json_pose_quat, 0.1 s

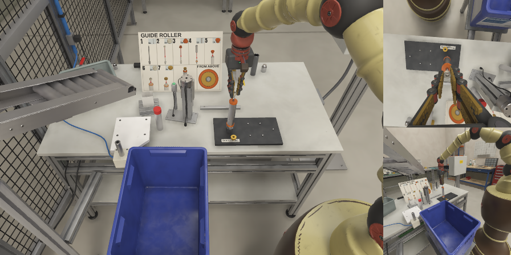R 686 -145 254, -1 1 -100, 46 89 0, 15. Base. Camera 94 448 976, 55 -36 -75, -56 -83 -1
{"arm": {"position": [0.686, -0.145, 0.254], "rotation": [0.008, -0.237, -0.971, -0.004], "gripper": 0.015}, "base": [0.000, 0.000, 0.000]}

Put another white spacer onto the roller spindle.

{"arm": {"position": [0.685, -0.145, 0.248], "gripper": 0.000}}
